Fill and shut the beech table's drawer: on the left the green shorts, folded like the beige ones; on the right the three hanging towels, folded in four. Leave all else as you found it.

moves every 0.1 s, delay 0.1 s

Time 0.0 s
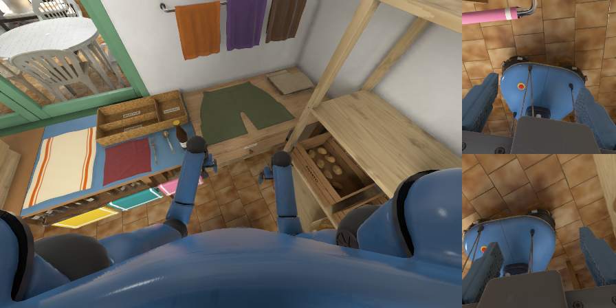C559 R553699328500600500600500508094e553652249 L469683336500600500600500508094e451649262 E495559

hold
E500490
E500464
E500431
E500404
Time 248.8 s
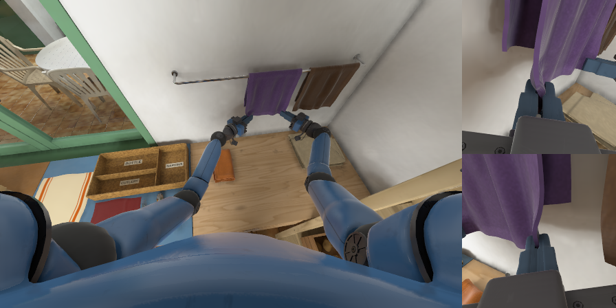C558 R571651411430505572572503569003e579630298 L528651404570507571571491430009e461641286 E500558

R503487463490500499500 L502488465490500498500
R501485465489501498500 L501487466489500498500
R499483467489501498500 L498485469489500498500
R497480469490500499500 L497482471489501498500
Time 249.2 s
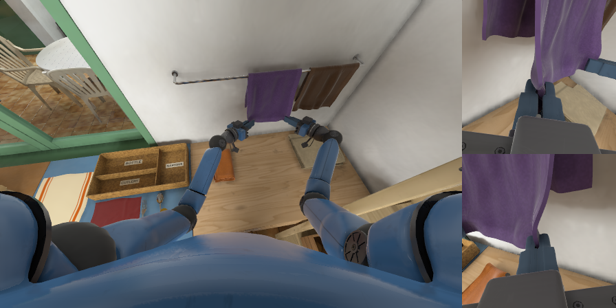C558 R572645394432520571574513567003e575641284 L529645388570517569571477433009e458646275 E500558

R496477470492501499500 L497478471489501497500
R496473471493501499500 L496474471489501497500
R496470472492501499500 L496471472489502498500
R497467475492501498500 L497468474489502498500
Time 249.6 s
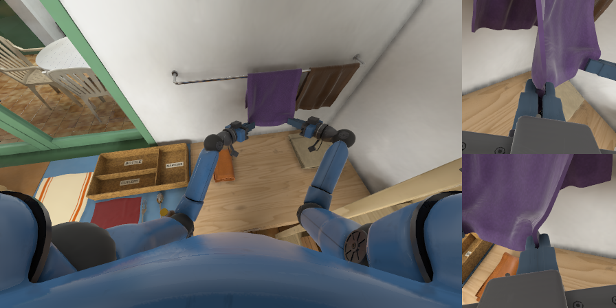C558 R570635381434530569575520563003e572645275 L527635375572526564569464437009e456649268 E500558

R497466478493501498500 L497467477490501498500
R497466481494501499500 L497466481492501498500
R497465483 L497465484494501498500
R496464485499500500500 L496465485496501499500
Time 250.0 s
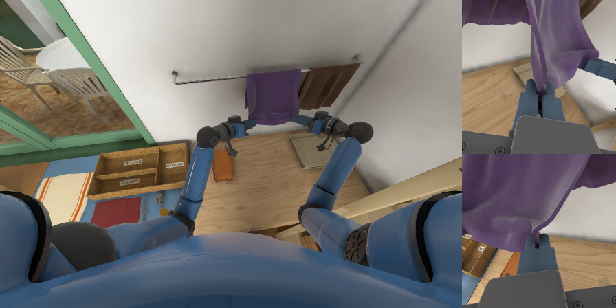C558 R569622372437538568577523559003e573645275 L525622366573532560567455442009e457648270 E500558

R494463486501501500500 L495463486
R493461488502501500500 L493462487500501499500
R492460489503501500500 L492461489
R491461491 L492460491
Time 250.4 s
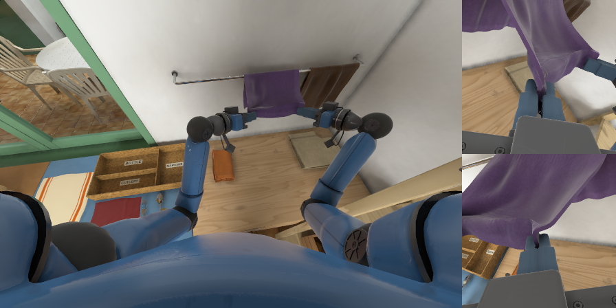C558 R566604365438538569578522558003e575643279 L522604359574533558566452443009e459646276 E500558

R491461493502500500500 L492460493500501500500
R493460496503500500500 L493461496502501500500
R494460499503501501500 L493460498504501500500
R494460499504500501500 L494460499507501501500
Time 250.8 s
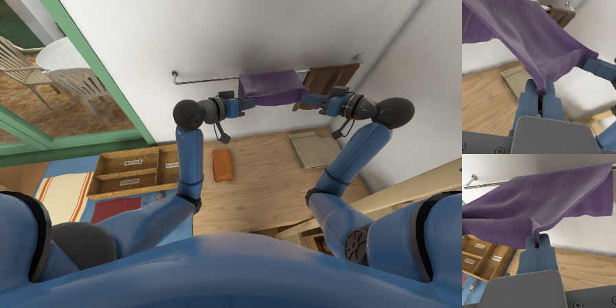C558 R563586363439535571579520558003e580637287 L519587356575532558566453441009e462640287 E500558

R493460500505499501500 L494459499509501501500
R493459500505499502500 L493459500510501501500
R493459500505499502500 L493459500511501501500
R493459500505499501500 L493459500511501501500
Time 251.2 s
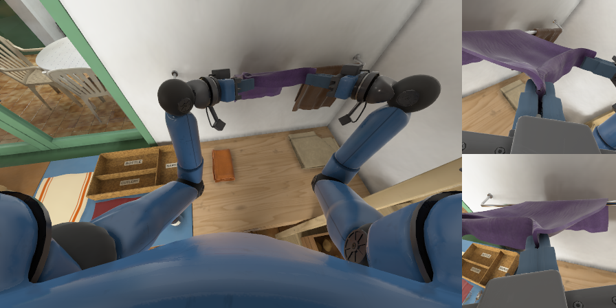C558 R560569363437529572578517561003e584629298 L516569356575525561565462434009e465632299 E500558

R494459500505500501500 L494459500511501501500
R495458500505500501500 L495459501511501501500
R496458500505499501500 L496459501510501501500
R497459500504499501500 L497459500509501501500
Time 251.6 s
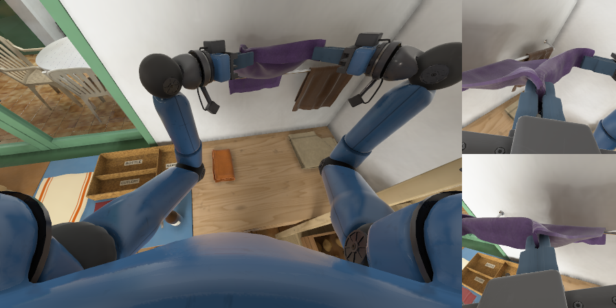C558 R558550363436523574577514562003e589617307 L513550357576516563565475428009e466622310 E500558

R498459500503500501500 L498459499508500501500
R499459500503500501500 L498459500507500501500
R500460500503500500500 L499459500506500500500
R500460501502500500500 L499459500506500500500
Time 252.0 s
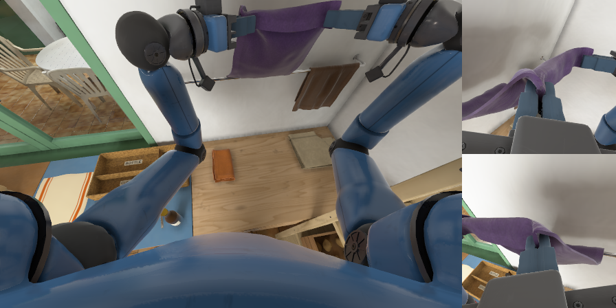C558 R557532363435519574576512564003e593603316 L512532357576510564565485425009e468608320 E500558

R499459501502500500500 L499459500506500501500
R499459500503500500500 L499459501506500501500
R499460500 L499460501506500500500
R500463501502500501500 L499464500505500500500
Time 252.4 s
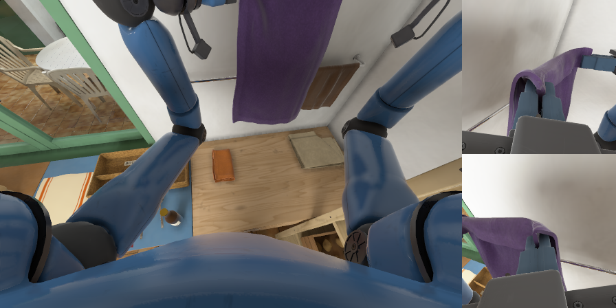C558 R557515364435517574576510564003e596586322 L512514357576505565565492424009e470592327 E500558

R500469501502500501500 L499469500504500501500
R500477500502501500500 L499476500503500500500
R500484500 L500483500503500500500
R500491500501500500500 L500492500
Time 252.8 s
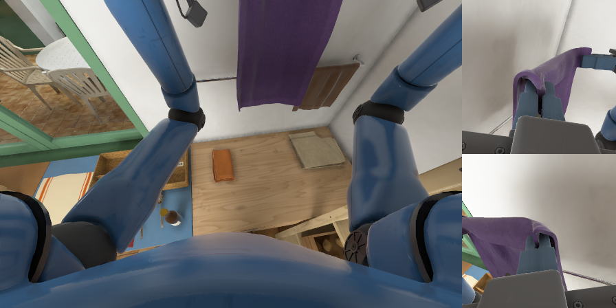C558 R557502364436515575576509564003e597574324 L512502358576502565565497424009e470580331 E500558

L500498500
hold
hold
hold
